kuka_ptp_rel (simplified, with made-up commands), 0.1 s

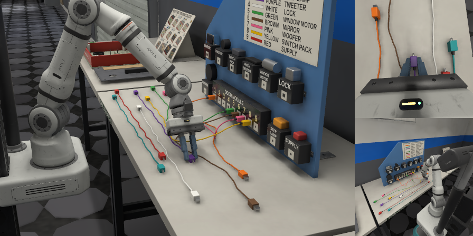R joints 27 19 118 -48 38 99, 459 -318 16, 1 -51 -86, -100 -2 0, 17. Torso joints 365. Base. Camera 36 -1516 604, 29 90 -34, 95 -31 -1

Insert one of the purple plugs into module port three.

PTP_REL {A1 0.03, A2 -0.14, A3 0.03, A4 0.07, A5 -0.05, A6 -0.36}
GRIP(0.0)
